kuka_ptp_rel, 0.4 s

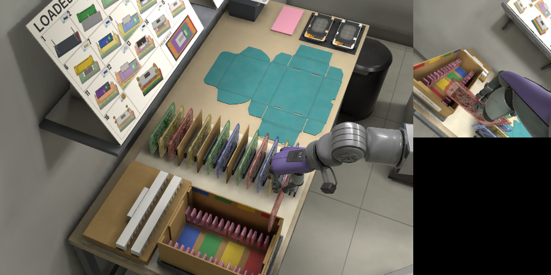R joints -33 92 40 -9 -56 14, 582 340 226, 0 -1 -100, 93 37 -1, 4, tips 15 40 122, 23 59 122, 7 58 123, -8 29 64, -17 31 57. Torso joints 673. Base. Camera 292 946 1205, 42 -48 -77, -76 -65 0

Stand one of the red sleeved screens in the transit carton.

PTP_REL {A1 -7.17, A2 -0.50, A3 38.0, A4 -4.84, A5 -0.56, A6 7.91}
GRIP(0.0)
